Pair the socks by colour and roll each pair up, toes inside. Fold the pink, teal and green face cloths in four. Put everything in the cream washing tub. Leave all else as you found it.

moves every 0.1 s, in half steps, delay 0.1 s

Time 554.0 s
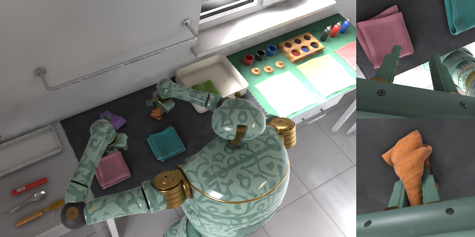C556 R497862507490599509430486570017e572810479 L455814426515596525599486494045e432778344

hold
R502502499
R502498499
R502490499
R501482497
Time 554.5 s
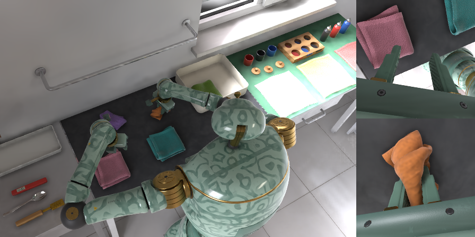C556 R497862507490599509430486570017e572810479 L455814426516596525599486494045e432778344

R501474497
R501468497499500498500
R504466499
R501468497
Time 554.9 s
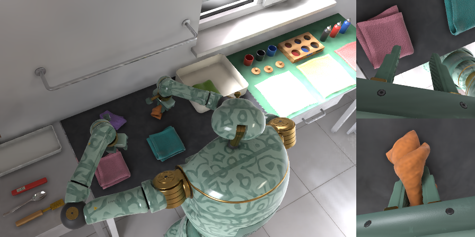C556 R497857507491599509430487570017e572809480 L455814426516596525599486494045e432778344

R502470499
R502476499499502498500
R502482499
R501488497
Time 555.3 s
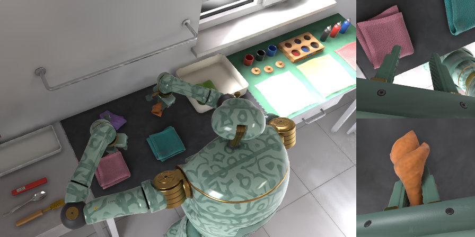C556 R498851507491599509430487571017e572806481 L455814426515596525599486494045e432778344

hold
hold
R500498500
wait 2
R504492500
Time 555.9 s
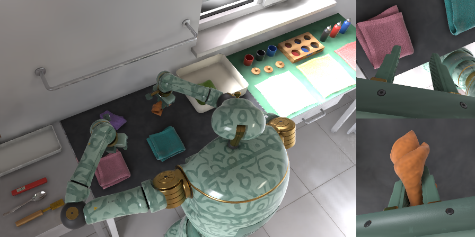C556 R498849507492599509431488571017e572806482 L455814426516596525599486494045e432778344

R509482501501500502500
R516468502501502504500
R523458504504504505500
R528446506504504505500
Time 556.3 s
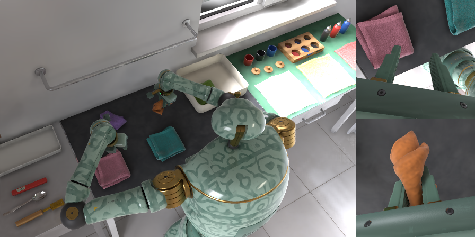C556 R499846507491599509431487571017e574806483 L455814426516596525599486493045e432778344

R530438506504502505500
R533432507504504505500
R535434508505504507500
R538438509505504507500
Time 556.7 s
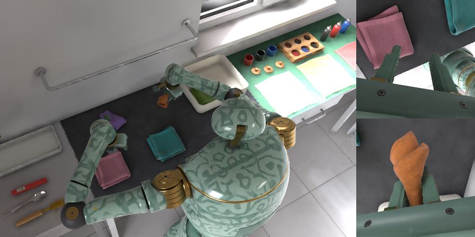C556 R505834508487598513434481573017e581803488 L455814426516596525599486493045e432778344

R541444512504504505500
R548454518504504505500
R557462525506506504500
R569474534507506506500e564502516
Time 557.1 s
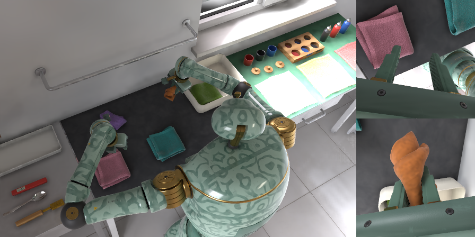C556 R514822511483597517437476574017e590799494 L455814426516596525599486494045e432778344

R575484540507506506500
R578492543507506506500
R579494545507504506500
R581494544507506506500
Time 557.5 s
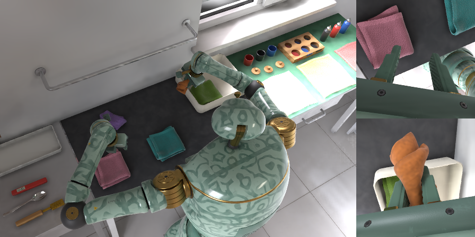C556 R529818519479595523441469575017e605799497 L455814426516596525599486493045e432778344

R581494544506506504500e569514495
R581492544508506503500
R579494545508506505500
R577496545508506505500
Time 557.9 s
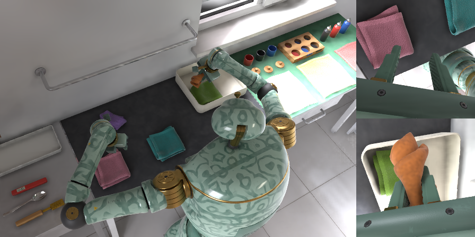C556 R546817528476593528445463575017e620802496 L455814426516596525599486494045e432778344

R577500544506506504500
R572506543506504504500e552516480
R568512543506504504500e546520476
R566518543506504504500e542520475
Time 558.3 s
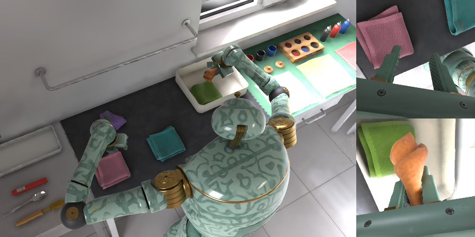C556 R561817537473591533450458575017e633804492 L455814426516596525599486494045e432778344

R563520542506504504500
R561524543507504502500
R559522542507504502500
R553526538505504502500
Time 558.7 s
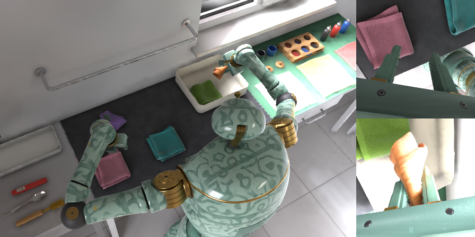C556 R575822546472588537453453575017e642808487 L455814426516596525599486494045e432778344

R544530530503504503500
R530536523503504501500
R519540516503502501500
R510544509e500526483
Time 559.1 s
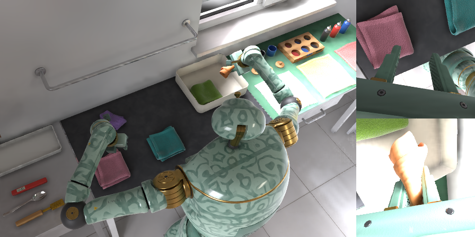C556 R584828553471587540456451575017e646810483 L455814426516596525599486494045e432778344

R504546505
R499542503
R499536503
R500526500
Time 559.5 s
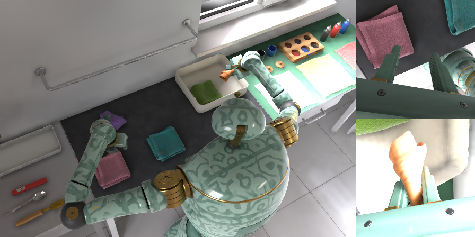C556 R585838555471587541456450575017e646815480 L455814426516596525599486494045e432778344

R502518499
R500508500
hold
hold
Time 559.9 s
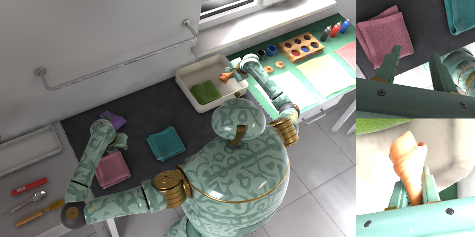C556 R585842555471587541456450575017e646817479 L455814426515596525599486494045e432778344

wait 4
R501498497
hold
hold
hold
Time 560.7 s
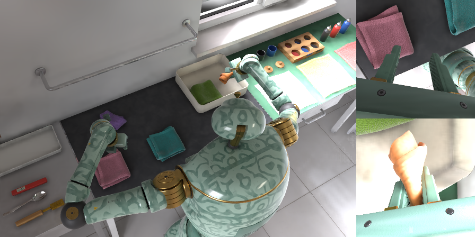C556 R585842555471587541456450575017e646817479 L455814426516596525599486494045e432778344

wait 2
R499504503
R497510508
R494518511
R492524514
R493526515503502501500
